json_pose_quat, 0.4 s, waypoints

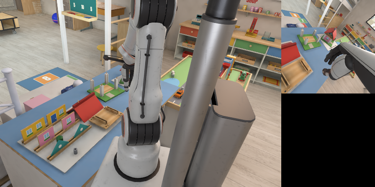R 226 -465 231, -1 1 -100, 9 -100 -1, 28, tips 22 42 177, 34 91 178, 9 91 178, -14 57 93, -31 56 84. Base. Camera -6 504 819, 13 -83 -53, -97 -21 9
{"arm": {"position": [0.226, -0.465, 0.231], "rotation": [0.006, -0.999, -0.044, 0.002], "gripper": 0.028, "thumb": [0.022, 0.042, 0.177], "index": [0.034, 0.091, 0.178], "middle": [0.009, 0.091, 0.178], "ring": [-0.014, 0.057, 0.093], "little": [-0.031, 0.056, 0.084]}, "base": [0.000, 0.000, 0.000]}

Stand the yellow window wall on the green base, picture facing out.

{"arm": {"position": [0.332, -0.431, 0.211], "rotation": [0.004, -0.983, 0.181, 0.005], "ring": [-0.014, 0.057, 0.094], "little": [-0.030, 0.056, 0.085]}}
